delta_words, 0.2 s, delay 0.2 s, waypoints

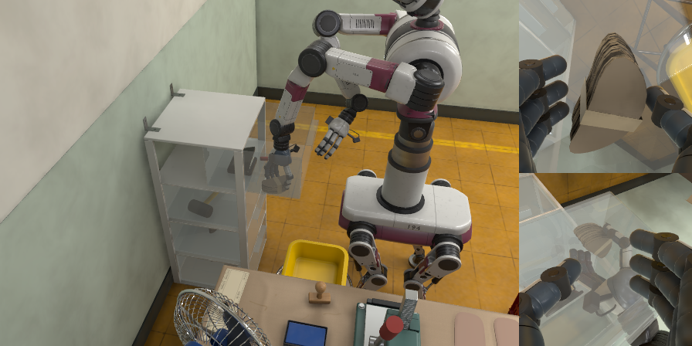R 224 1080 1460, -59 64 -49, 5 -58 -82, 42, tips 0 -30 145, 23 29 147, 0 29 147, -23 29 147. L 60 1184 1411, -3 98 -18, 60 -12 -79, 67, tips 0 44 145, 23 -41 147, 0 -41 147, -23 -41 147. Camera 1882, -1 63 78, 100 2 0

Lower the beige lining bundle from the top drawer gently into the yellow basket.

R left 1 open 1t500499501i500500500m500500500r500500500 L right 0 tipaway 0 close 19t500491500i500510500m500510500r500510500
